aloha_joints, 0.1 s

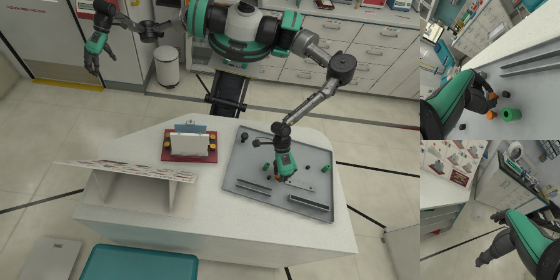R joints 4 59 41 110 60 -98 7, 399 -521 222, -1 0 -100, 98 -20 -1, 96, tips 15 -12 123, 21 106 124, 4 106 125, -13 107 122, -28 104 102. L joints 106 49 -123 91 54 -64 85, 589 322 34, -4 13 -99, -87 -49 -3, 6, tips 15 -32 124, 15 -60 126, 6 -44 71, -10 -40 62, -21 -39 56. Torso joints 288. Base. Camera 1054 84 868, -55 -9 -83, -27 96 8
[1.851, 0.848, -2.141, 1.591, 0.941, -1.118, 1.484, 0.06, 0.015, -0.032, 0.124, 0.015, -0.060, 0.126, 0.006, -0.044, 0.071, -0.010, -0.040, 0.062, -0.021, -0.039, 0.056, 0.069, 1.034, 0.718, 1.927, 1.050, -1.718, 0.124, 1.00, 0.015, -0.012, 0.123, 0.021, 0.106, 0.124, 0.004, 0.106, 0.125, -0.013, 0.107, 0.122, -0.028, 0.104, 0.102, 0.288, 0.000, 0.000, 0.000]

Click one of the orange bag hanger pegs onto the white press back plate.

[1.881, 0.855, -2.121, 1.610, 0.965, -1.155, 1.460, 0.00, 0.016, -0.041, 0.121, 0.017, -0.052, 0.123, 0.006, -0.044, 0.069, -0.010, -0.040, 0.060, -0.020, -0.040, 0.055, 0.069, 1.034, 0.719, 1.927, 1.050, -1.718, 0.123, 1.00, 0.015, -0.012, 0.123, 0.021, 0.106, 0.124, 0.004, 0.106, 0.125, -0.013, 0.107, 0.122, -0.028, 0.104, 0.102, 0.288, 0.000, 0.000, 0.000]
